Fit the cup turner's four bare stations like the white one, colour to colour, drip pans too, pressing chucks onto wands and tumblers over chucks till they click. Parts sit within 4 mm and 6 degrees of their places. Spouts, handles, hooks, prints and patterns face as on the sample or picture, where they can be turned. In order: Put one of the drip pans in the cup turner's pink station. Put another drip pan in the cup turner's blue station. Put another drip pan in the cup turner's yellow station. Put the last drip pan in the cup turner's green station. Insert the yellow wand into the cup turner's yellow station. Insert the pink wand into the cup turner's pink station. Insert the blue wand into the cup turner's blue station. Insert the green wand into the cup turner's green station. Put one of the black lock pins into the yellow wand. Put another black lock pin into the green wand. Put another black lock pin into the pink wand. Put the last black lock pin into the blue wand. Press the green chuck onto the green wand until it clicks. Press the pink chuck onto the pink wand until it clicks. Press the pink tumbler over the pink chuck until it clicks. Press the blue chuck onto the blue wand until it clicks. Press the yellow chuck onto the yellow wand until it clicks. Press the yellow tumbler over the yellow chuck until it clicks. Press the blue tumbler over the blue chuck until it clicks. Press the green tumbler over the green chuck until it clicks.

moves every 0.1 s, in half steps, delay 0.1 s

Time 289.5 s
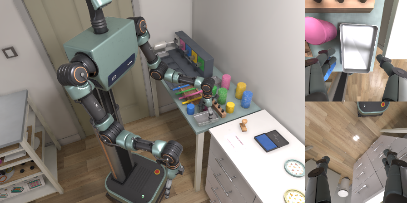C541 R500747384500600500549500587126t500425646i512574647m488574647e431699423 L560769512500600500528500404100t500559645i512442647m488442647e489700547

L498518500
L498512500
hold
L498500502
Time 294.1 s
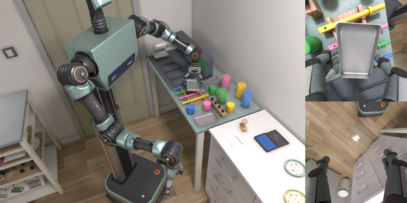C541 R500747384500600500549500587126t500425646i512574647m488574647e431698423 L549760584490599490401491507086t500554645i512451647m488451647e490660611

L485502558497538497500
L484504556497538497500
L484504556497540497500
L482504555497540497500
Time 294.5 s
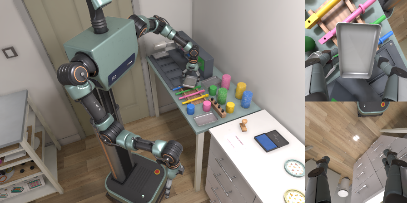C541 R500747384500600500549500587126t500425646i512574647m488574647e431698423 L546761598489599490408493538086t500554645i512451647m488451647e490654613

L480504555497540495500
L478506553497540495500
L477508550497540495500
L473510547497538495500
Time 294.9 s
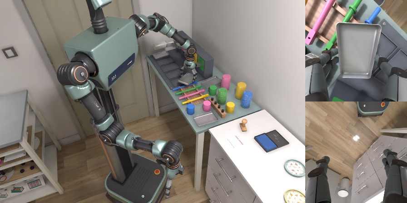C541 R500747384500600500549500587126t500425646i512574647m488574647e431698423 L542763609489599491422497562086t500554645i512451647m488451647e490651614

L472510545497538493500
L471510541497538493500
L470510532499536494500
L472510527499532494500
